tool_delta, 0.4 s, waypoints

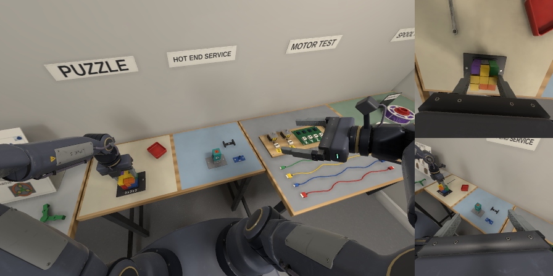R 251 326 290, -64 52 56, 59 -12 80, 110. L -353 603 301, 0 100 0, 97 0 26, 59. Base. Camera 671, 0 76 65, 100 0 0

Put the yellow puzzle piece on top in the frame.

R500500500 L500501506500500500494 B500500500
